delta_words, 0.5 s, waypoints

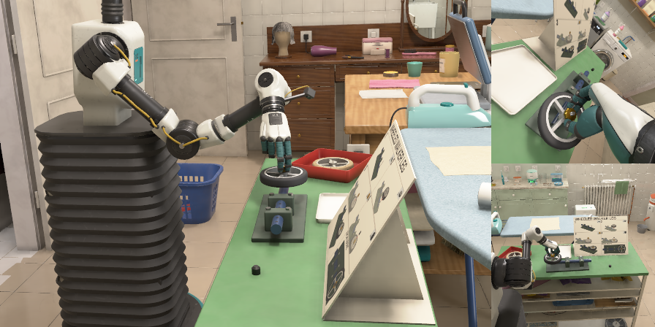R 76 478 1576, 2 100 0, 3 0 -100, 21, tips 16 29 124, 24 65 125, 6 65 126, -10 41 58, -21 40 52. Base. Camera 588, -1 29 96, 100 4 0

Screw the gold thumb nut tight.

R left 2 up 1 ccw 32 tipleft 1 open 20t500490500i499511500m500511500r500499502l500500503 B500500500
